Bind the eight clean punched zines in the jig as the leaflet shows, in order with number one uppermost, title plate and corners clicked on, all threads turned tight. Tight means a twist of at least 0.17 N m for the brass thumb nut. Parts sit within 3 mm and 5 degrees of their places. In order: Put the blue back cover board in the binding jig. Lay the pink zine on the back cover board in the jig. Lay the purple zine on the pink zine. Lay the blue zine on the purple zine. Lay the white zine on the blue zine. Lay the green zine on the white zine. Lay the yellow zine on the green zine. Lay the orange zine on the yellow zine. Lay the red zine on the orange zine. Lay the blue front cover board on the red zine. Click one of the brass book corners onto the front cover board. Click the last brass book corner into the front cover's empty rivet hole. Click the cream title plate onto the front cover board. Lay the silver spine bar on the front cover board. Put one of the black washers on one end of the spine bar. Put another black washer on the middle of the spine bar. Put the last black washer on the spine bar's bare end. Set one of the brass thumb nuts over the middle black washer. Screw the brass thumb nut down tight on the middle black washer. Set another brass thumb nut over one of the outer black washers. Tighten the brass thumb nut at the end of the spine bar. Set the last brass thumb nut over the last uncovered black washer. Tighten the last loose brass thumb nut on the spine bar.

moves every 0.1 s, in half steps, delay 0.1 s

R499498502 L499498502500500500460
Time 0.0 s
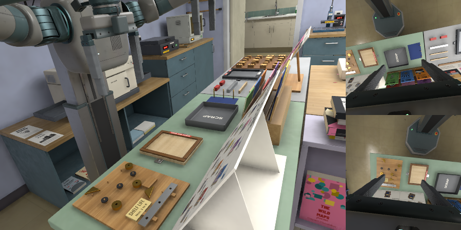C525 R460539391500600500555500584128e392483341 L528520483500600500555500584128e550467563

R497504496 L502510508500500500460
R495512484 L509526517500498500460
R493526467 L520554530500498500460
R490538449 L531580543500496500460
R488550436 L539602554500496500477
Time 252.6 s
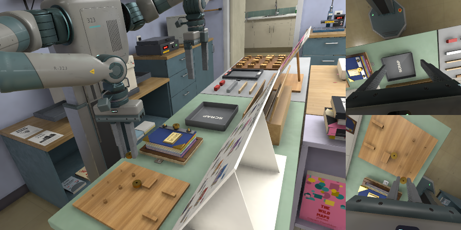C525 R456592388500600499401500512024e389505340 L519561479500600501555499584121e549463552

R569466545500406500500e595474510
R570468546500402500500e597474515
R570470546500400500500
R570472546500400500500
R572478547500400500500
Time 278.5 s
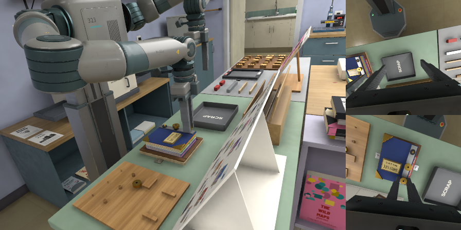C525 R501591414500600500556500583024e438515358 L519561479500600501555500584121e549462552

R497498501500652500500
R497498501500652500500e498522503
R497498501500652500500
R497498501500644500500
R497498501500606500500
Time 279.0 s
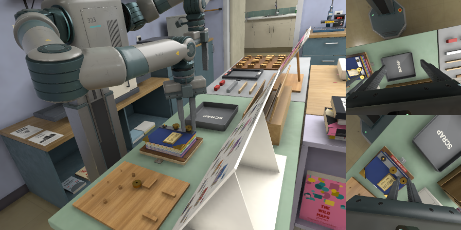C525 R501591414500600500600500494024e438520358 L519561479500600501555500584121e549462552

R497498501500562500500
hold
hold
hold
hold
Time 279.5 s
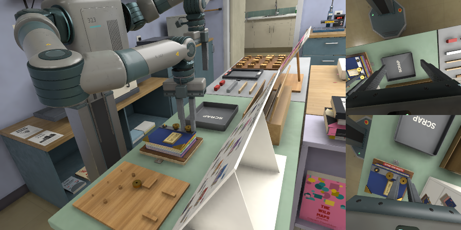C525 R501591414500600500595500468024e437521358 L519561479500600501555500584121e549462552

hold
R497498501500488500510
R497498501500470500507
R497498501500432500500e504482497
R497498501500394500500
R498498499500368500500
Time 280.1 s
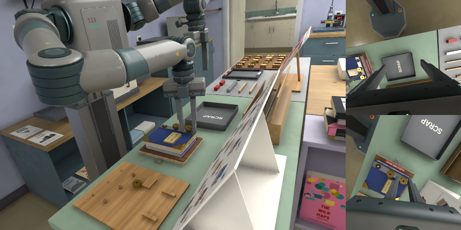C525 R501591414500600500600500497031e438519358 L519561479500600501555499584121e549462552

R497498501500354500500
R499498502500350500500e507476499
R497498501500348500500
R500498500500348500500
R497498501500348500500
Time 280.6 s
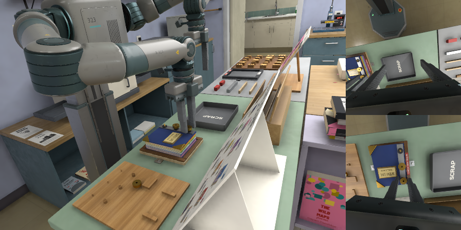C525 R501591414500600500555500583031e438515357 L519561479500600501555499584121e549462552

R497498501500348500500e510480503
R497498501500348500500
R497498501500348500500
R497498501500348500500e508480502
R500498500500348500500
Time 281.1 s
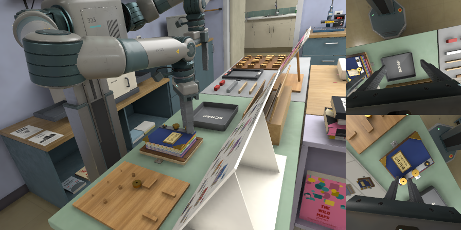C525 R501591414500600500455500589031e439511357 L519561479500600501555499584121e549462552

R500498500500348500500
R497498501500348500500
R497498501500348500500e504480500
R497498501500348500500
R497498501500348500500
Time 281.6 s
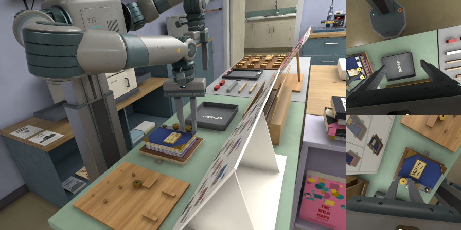C525 R501591414500600500400500506031e440507358 L519561479500600501555499584121e549462552

R497498501500348500500
R500498500501348498500e505486503
R500498500501348498500
R498498499500348500500
R497498501500348500500
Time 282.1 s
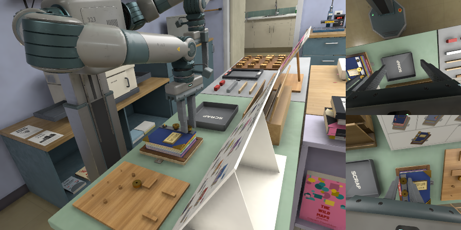C525 R501591414500600500445500416031e441504358 L519561479500600501555499584121e549462552

R497498501500356500500e507488504
R497498501500392500500
R497498501500436500469
R497498501500482500500
R497500501500518500500
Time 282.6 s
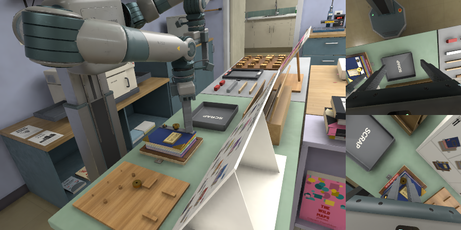C525 R501591414500600500509500400023e441502358 L519561479500600501555500584121e549462552

R498500499500564500500
R498500499500604500500e498510499
R498500499500634500500
R498500499500646500500
R498500499500650500500
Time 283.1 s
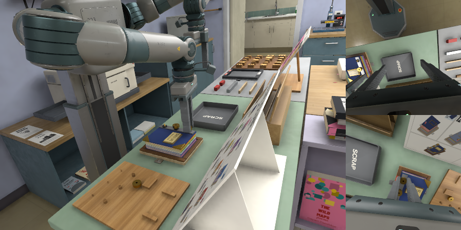C525 R501591414500600500446500416023e441504358 L519561480500600501555500584121e549463552

R498500499500652500500e497512498
R497500501498652499500
R497500501498652499500
R497500501498652499500
R497500501500652500500
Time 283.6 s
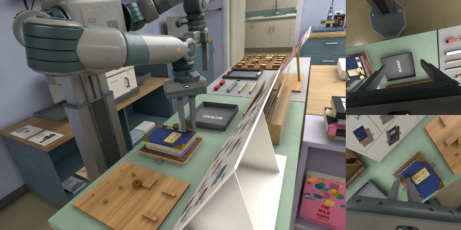C525 R501591414500600500400500504023e440507358 L519561479500600501555500584121e549463552

R497498501500652500500
R497498501500652500500e497518501
R497498501498652499500
R497498501498652499500
R497498501498652499500
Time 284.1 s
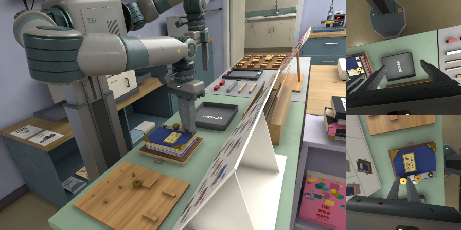C525 R501591414500600500453500589023e439511357 L519561479500600501555500584121e549463552

R497498501498652499500e497518501
R497498501500650500500
R497498501500650500500
R497498501500652500500
R497498501500652500500e498520503
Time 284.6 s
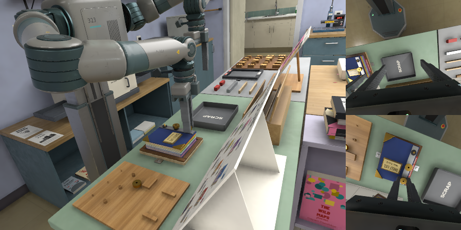C525 R501591414500600500552500585023e439515358 L519561479500600501555500584121e549463552

R497498501500654500500
R497498501500654500500
R497498501500654500500
R497498501500646500500e498522503
R497498501500608500500
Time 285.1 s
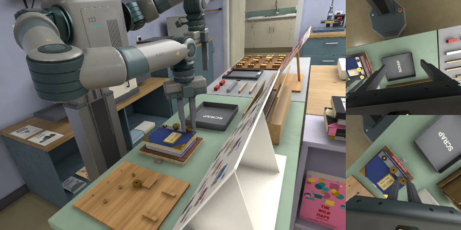C525 R501591414500600500600500499023e438520358 L519561479500600501555500584121e549462552

hold
hold
R497498501498510499500
hold
hold
